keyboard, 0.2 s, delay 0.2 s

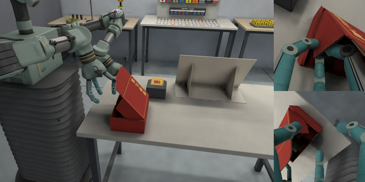R -132 445 734, 31 95 -7, -95 31 -1, 71, tips 0 -43 146, 37 22 146, -38 22 147. L -42 560 1026, 66 74 -16, 53 -60 -60, 0, tips 0 6 146, 9 -3 145, -5 -2 145. Base. Camera 1469, 1 50 86, 100 -1 0

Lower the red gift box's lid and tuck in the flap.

R> d16 r1 w41 i1 e3 x1 L> z23
